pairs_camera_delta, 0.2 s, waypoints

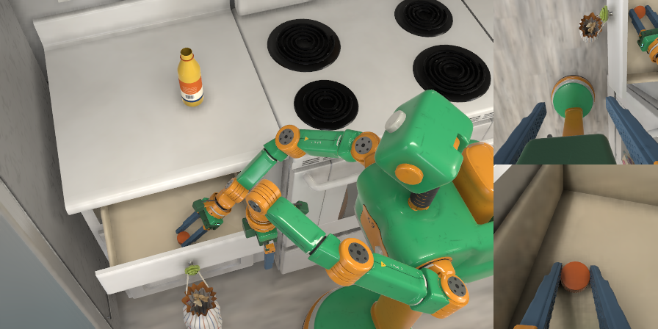R -182 208 1572, -67 61 42, -39 -78 50, 36. L 35 186 1246, 1 54 84, -29 -80 52, 80. Camera 1450, -1 -54 -84

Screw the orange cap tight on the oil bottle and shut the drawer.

R: position x=+2 y=+0 z=-1 grip=-36 | L: position x=+0 y=+0 z=+0 rotation rx=+0.0 ry=-0.1 rz=+0.0
